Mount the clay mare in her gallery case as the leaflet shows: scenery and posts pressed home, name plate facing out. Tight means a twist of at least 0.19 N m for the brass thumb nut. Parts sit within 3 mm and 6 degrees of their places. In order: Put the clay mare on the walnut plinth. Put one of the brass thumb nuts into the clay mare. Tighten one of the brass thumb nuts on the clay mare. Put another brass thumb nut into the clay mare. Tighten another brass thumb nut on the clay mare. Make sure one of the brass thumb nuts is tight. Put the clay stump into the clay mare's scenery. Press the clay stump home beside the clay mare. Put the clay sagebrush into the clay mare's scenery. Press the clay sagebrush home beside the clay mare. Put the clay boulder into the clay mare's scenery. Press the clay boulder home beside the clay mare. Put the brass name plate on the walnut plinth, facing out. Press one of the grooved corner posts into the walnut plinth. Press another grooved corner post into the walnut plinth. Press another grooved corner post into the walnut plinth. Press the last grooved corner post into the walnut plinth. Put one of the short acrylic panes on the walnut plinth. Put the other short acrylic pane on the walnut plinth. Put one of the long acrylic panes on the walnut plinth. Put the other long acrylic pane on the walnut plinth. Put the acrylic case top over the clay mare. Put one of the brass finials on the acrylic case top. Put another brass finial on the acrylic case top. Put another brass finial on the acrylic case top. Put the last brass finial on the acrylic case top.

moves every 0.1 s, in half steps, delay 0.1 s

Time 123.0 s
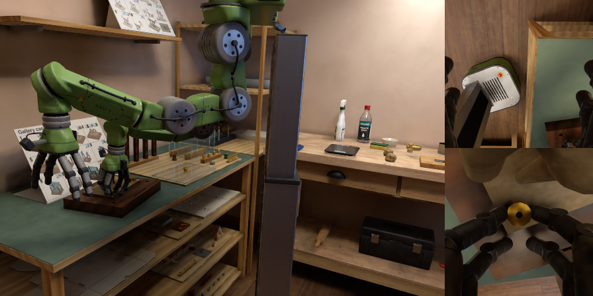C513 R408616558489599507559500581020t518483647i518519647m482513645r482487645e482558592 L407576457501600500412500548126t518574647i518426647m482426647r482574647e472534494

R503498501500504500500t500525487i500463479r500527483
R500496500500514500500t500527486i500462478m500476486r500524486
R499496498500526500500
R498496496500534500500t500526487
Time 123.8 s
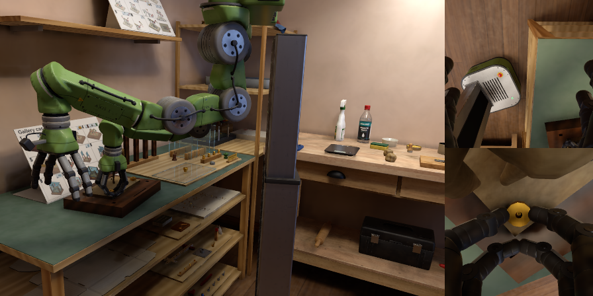C513 R407616557493599510582500557017t518484645i518517646m482505641r482495641e479556590 L407576457501600500412500548126t518574647i518426647m482426647r482574647e472534494

hold
hold
R500498500501514502500
R497496499501530502500
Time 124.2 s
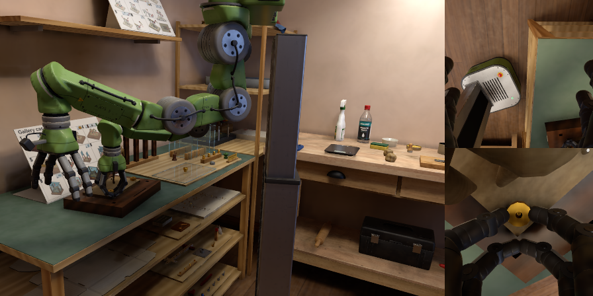C513 R407616556494599511586500551016t518484645i518517646m482505641r482495641e478556589 L407576457501600500412500548126t518574647i518426647m482426647r482574647e472534494

R497496499500536500500
R496496500500538500500
R496498502500538500500
R496496502500534500500
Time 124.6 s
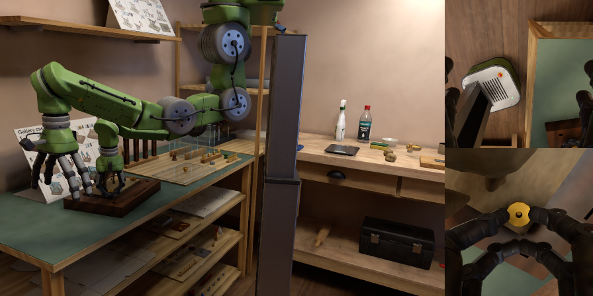C513 R406616556497599512597500525016t518484645i518517646m482505641r482495641e475554588 L407576457501600500412500548126t518574647i518426647m482426647r482574647e472534494

R498496501498522501500
hold
hold
hold
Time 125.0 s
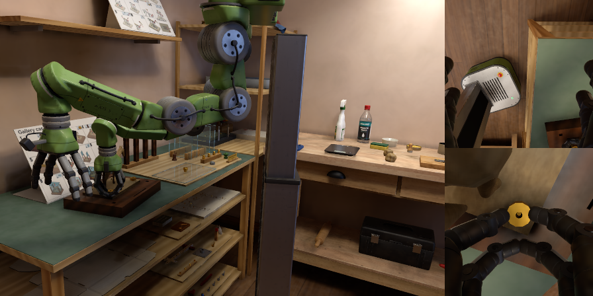C513 R405616556498599512599500516016t517484645i518517646m482505641r482495641e474554587 L407576457501600500412500548126t518574647i518426647m482426647r482574647e472534494

R503498501
hold
Rt501514495i500479492m500487494r500513494
Rt499500500i500499500m500499500r500501500
Rt500499500i500501500m500501500r500499500
Rt500499500i500501500m500501500r500499500
Rt501498499i500501499m500501499r500499499
